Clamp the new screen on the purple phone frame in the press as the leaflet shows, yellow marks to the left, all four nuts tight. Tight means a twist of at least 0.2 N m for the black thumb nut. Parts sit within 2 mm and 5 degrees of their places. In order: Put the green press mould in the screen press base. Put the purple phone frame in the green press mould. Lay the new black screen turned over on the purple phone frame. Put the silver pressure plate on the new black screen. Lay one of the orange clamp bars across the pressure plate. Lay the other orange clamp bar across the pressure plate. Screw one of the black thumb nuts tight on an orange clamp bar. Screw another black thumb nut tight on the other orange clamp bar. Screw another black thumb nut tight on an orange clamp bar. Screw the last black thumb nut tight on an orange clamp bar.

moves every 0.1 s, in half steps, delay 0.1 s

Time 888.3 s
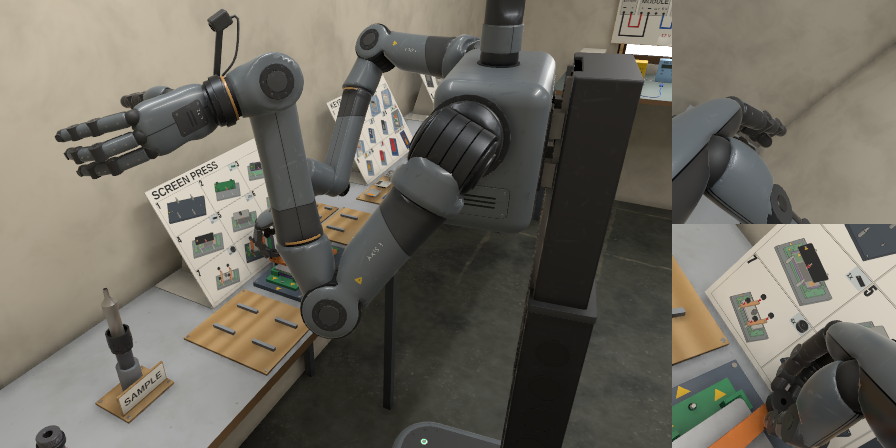C529 R460670525500600498402501519017t517529623i525563624m506562624r487541558e526561576 L427551411406517531528485595096t517513622i529394623m506393625r482393621e498627416

R497498501503616499500t502516495r500501499e454536442
R497498501503616499500t502517495i499492498r500501499
R499498504503616499500t502519494m500493497e466548440 L499500502
R499498504502618501500t502520493i499491497
R499498504502610501500e479546444
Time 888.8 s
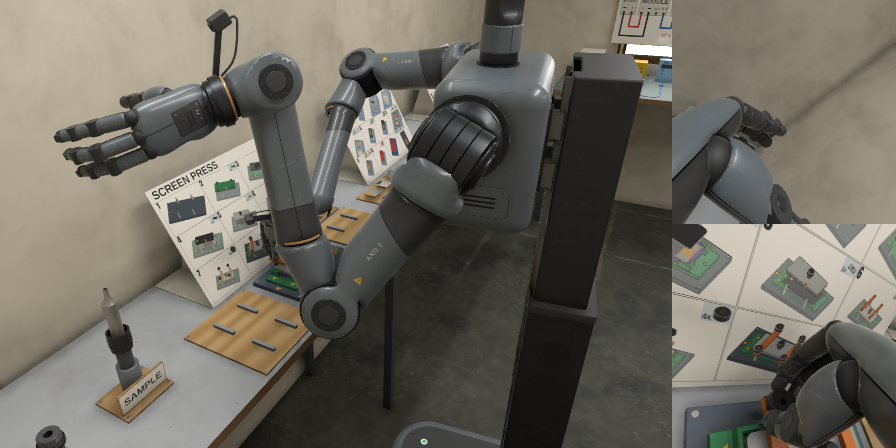C529 R460670526500600499472501596017t517529623i525563624m506562624r486543557e516572563 L427551411406517531528485595096t517513622i529394623m506393625r482393621e497627416

R501498503501580498500
R501498503501550498500 L501498503
R501500504501536498500e493504478
R501498504500534500500
R501498503500532500500e500528487
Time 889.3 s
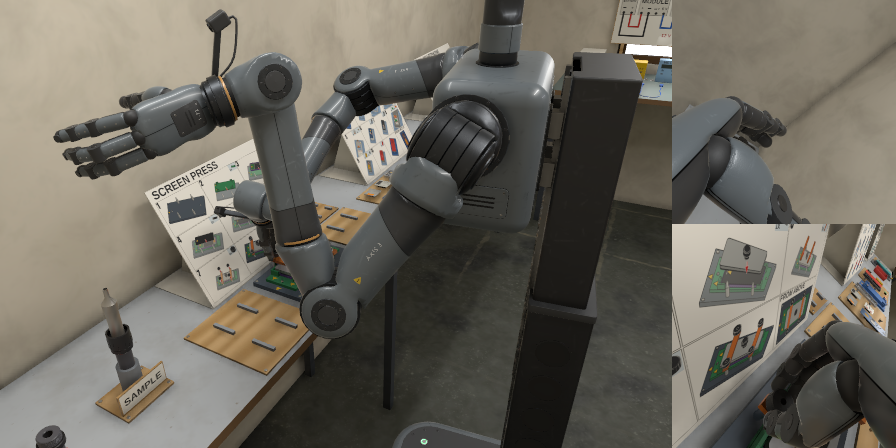C529 R460671526500600500535500594017t517529623i525563624m506562624r486543557e512580552 L427551411406517531528485595096t517513622i529394623m506393625r482393621e498627416

R502500501500532500500e526584498
R502500505500532500500e538608494
R504500508500522500500e527570490
R504500506 L505498498
R503500503
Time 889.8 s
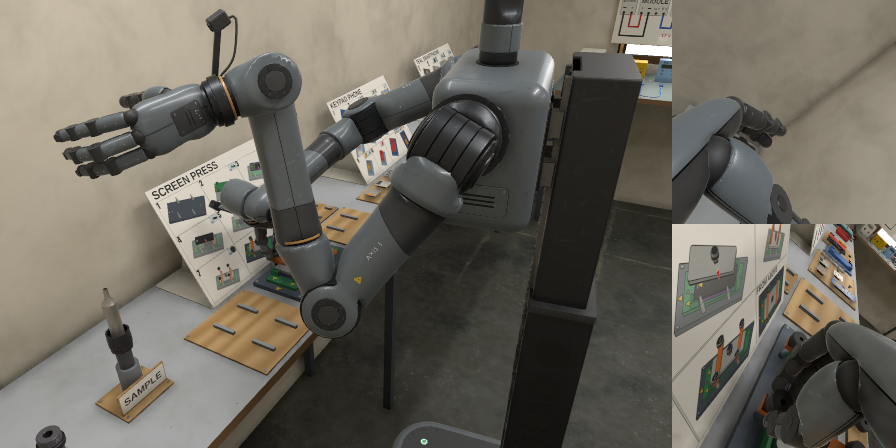C529 R459670526501600500554500584017t517528623i525562624m506562624r486543557e518597550 L427551411406517531528485595096t517513622i529394623m506393625r482393621e498626416

hold
Rt502518495i500493498m500494498
R501498503500498500500t501507498i500498499m500498499
R500498500500494500500t500499500i500501500m500501500
R498498499500480500500t500499500i500501500m500501500
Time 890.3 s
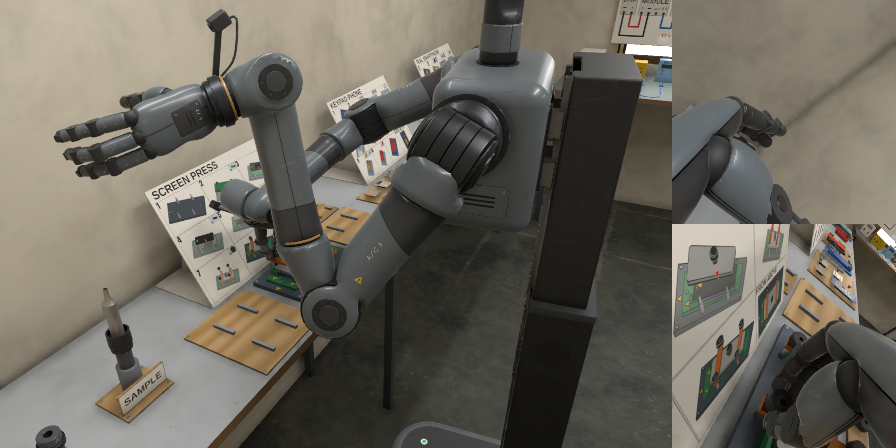C529 R459670526500600500552500585019t517527623i525564624m506563624r486543557e518597550 L427551411406517531528485595096t517513622i529394623m506393625r482393621e498627416

R498498499500460500500t500499500i500502500m500502500
R498500499498432499500t500499500i500502500m500502500
R500500500498408499500i500502500m500502500e513468560 L500500500
R503500499499396502500t500499500i500501500
R502500501499396502500e522454567
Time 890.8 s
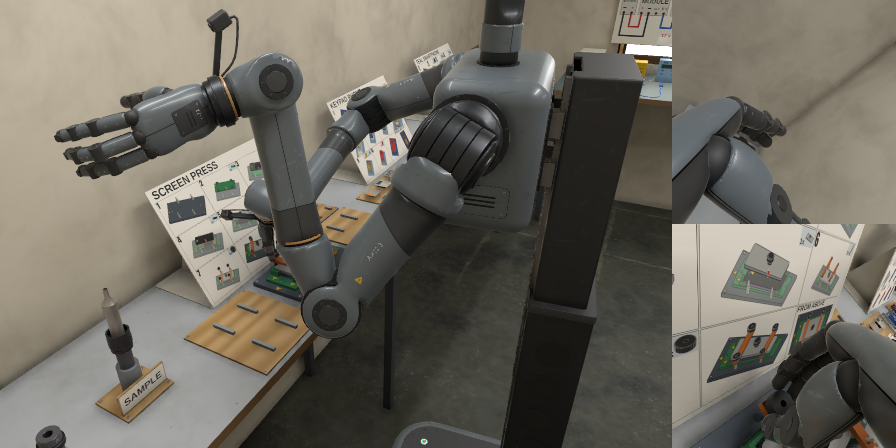C529 R459670526500600500496500600024t517525623i525566624m506565624r486543557e520593558 L427551411406517531529485595096t517513622i529394623m506393625r482393621e498627416

R502500501500396500500
R501500498500394500500
R501500498498394499500e537452559
R500500500498394499500i500501500m500502500r500499504
R500500500497394501500i500502500r500499505e541454548
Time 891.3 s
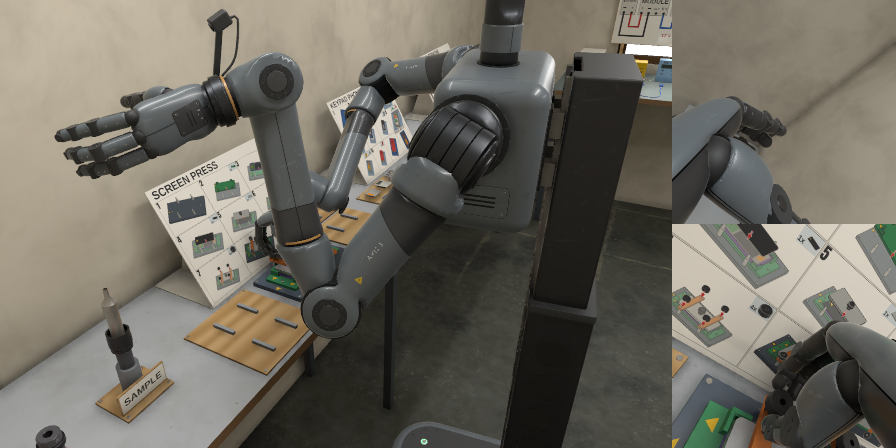C529 R460670525501600500413500550025t517525623i525566624m506566624r486542557e528581576 L427551411406517531528485595096t517513622i529394623m506393625r482393621e498627416

R500500500497396501500r500499505
R499500502498396499500m500501500r500499505
R499500502498394499500i500501501r500499505e499448504
R497498501497394501500
R497498503498396499500
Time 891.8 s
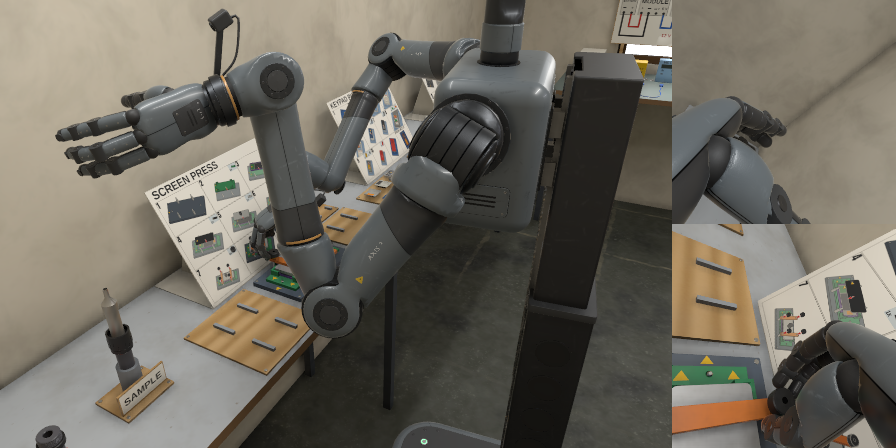C529 R460671525500600500417500445027t517525623i525569625m506568624r487540566e533565582 L427551411406517531528485595096t517513622i529394623m506393625r482393621e498627416

R495498502498396499500r500500501
R495496502498394499500
R496496501500394500500e452528448
R496498501500396500500e463558454
R499502502501396498500e466572446
